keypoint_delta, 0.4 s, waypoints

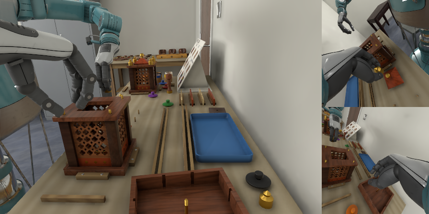R -145 95 299, 6 93 35, 79 -26 56, 16, tips 15 31 125, 24 63 125, 6 63 126. L -187 165 682, 1 100 0, -1 0 100, 17, tips 15 -29 124, 24 -61 126, 6 -61 125. Base. Camera 1153, -2 34 94, 100 5 0

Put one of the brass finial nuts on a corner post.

R500500500496501497503499502t500500500i500500500m500500500 L470459415502500482498500513t501483495i498510497m499507497 B500500500
